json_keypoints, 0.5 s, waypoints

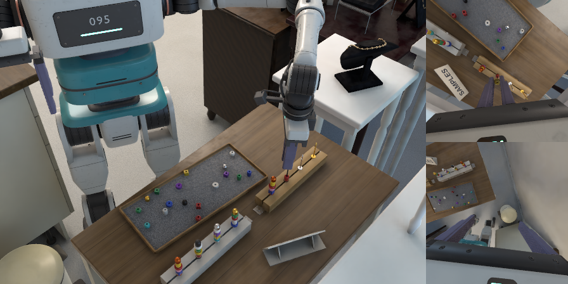R 426 -200 384, 0 0 -100, 0 -100 0, 128. L 478 377 109, 0 -1 -100, -94 35 0, 17. Camera 1153 -35 966, -66 21 -72, 30 95 0
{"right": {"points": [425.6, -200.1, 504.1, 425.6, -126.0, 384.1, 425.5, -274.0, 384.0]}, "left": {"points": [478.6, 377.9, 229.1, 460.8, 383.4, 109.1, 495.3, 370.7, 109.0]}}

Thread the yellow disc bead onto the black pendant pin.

{"right": {"points": [426.5, -199.6, 503.9, 426.3, -125.6, 383.9, 426.6, -273.6, 383.9]}, "left": {"points": [478.7, 378.9, 223.1, 463.7, 384.1, 103.1, 493.4, 374.1, 103.1]}}
